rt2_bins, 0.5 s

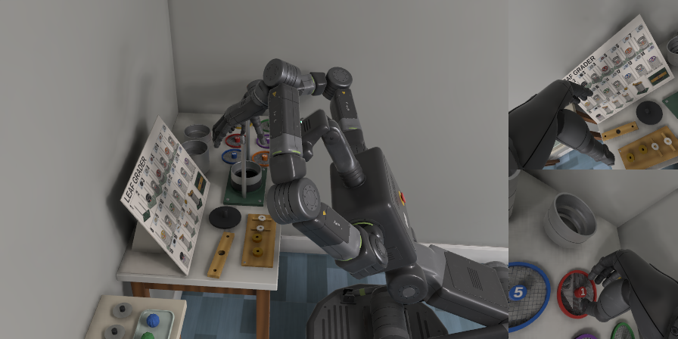R 549 -451 48, -6 -11 -99, 88 -48 0, 35, tips 15 22 124, 21 71 125, 4 72 125, -12 72 121, -27 74 109. L 476 70 350, 0 0 -100, -100 0 0, 96, tips 15 12 123, 21 -106 124, 4 -106 125, -13 -107 122, -28 -104 102. Base. Camera 343 1272 1132, 7 -81 -59, -100 -8 0

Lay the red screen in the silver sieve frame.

0 128 128 106 128 128 128 226 128 138 128 128 118 128 128 119 128 128 118 128 128 118 128 128 128 128 128 128 128 0 128 128 128 128 128 128 128 128 128 128 128 128 128 128 128 128 128 128
